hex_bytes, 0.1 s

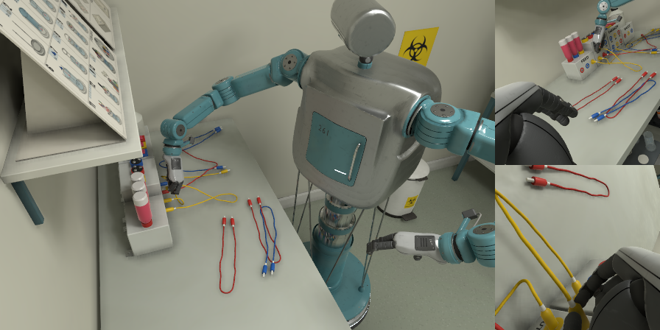R -281 880 927, -41 91 4, 38 21 -90, 2, tips 18 34 106, 18 58 108, 7 45 63. L 361 727 539, -9 92 37, 98 15 -14, 96, tips 15 12 123, 21 -106 124, 4 -106 125. Base. Camera 978, 0 64 77, 100 0 0

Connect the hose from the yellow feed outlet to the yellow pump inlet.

7EA7FD80A800800800FFF800800800800800800800800800800800800800800800000800800800800800800800800800800800800
